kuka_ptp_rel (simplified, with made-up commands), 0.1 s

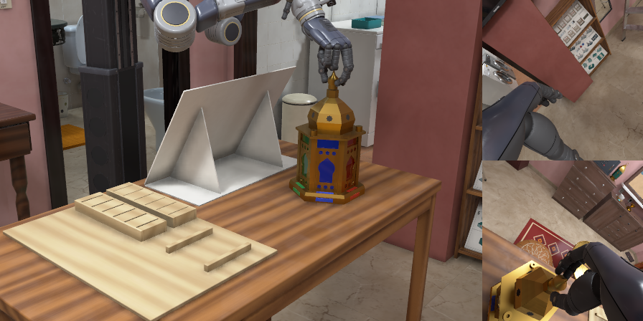R joints 11 48 -58 77 7 -87 62, 589 -69 281, 0 0 -100, 95 -31 0, 27, tips 15 26 125, 24 68 126, 6 68 125, -10 41 63, -21 39 57. L joints 79 20 -11 119 9 -102 -3, 243 549 355, 0 0 -100, -50 -86 0, 96, tips 15 12 123, 21 -106 124, 4 -106 125, -13 -107 122, -28 -104 102. Torso joints 792. Base. Camera 1036 -1378 553, -44 84 -33, 88 47 1

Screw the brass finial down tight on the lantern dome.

R: PTP_REL {A1 3.69, A2 0.10, A3 -0.55, A4 0.57, A5 7.53, A6 5.35, A7 -13.72}
